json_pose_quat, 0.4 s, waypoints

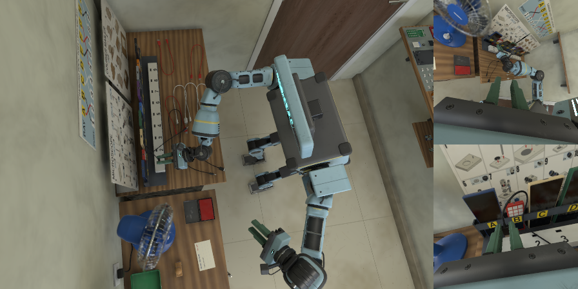R 704 -20 111, 93 -10 -36, -10 -99 0, 15. L 430 345 430, 39 -75 -53, -35 -66 67, 22. Base. Camera 669 304 1436, -17 -25 -95, -97 22 11
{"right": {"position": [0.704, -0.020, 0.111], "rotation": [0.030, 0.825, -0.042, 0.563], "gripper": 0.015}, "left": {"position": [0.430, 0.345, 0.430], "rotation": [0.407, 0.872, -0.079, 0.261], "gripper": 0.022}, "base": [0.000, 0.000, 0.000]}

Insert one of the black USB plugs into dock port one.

{"right": {"position": [0.719, -0.022, 0.082], "rotation": [0.028, 0.825, -0.042, 0.563], "gripper": 0.000}}
